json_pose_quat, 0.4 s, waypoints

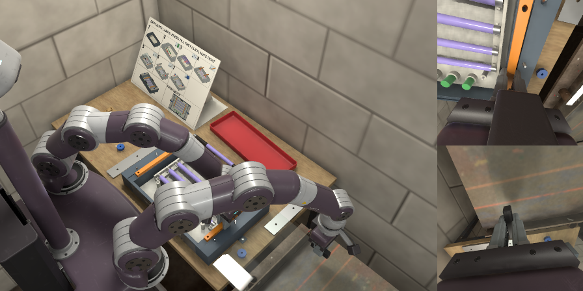R 482 -448 122, -2 1 -100, -100 -1 2, 14. L 364 -171 68, 0 -1 -100, 1 -100 1, 15. Base. Camera -128 -682 1241, 45 48 -75, 73 -68 -1
{"right": {"position": [0.482, -0.448, 0.122], "rotation": [0.003, 0.712, -0.702, -0.009], "gripper": 0.014}, "left": {"position": [0.364, -0.171, 0.068], "rotation": [0.004, 1.000, 0.006, 0.000], "gripper": 0.015}, "base": [0.000, 0.000, 0.000]}

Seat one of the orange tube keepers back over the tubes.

{"right": {"position": [0.481, -0.448, 0.124], "rotation": [0.009, 0.712, -0.702, -0.015], "gripper": 0.007}, "left": {"position": [0.379, -0.144, 0.084], "gripper": 0.008}}
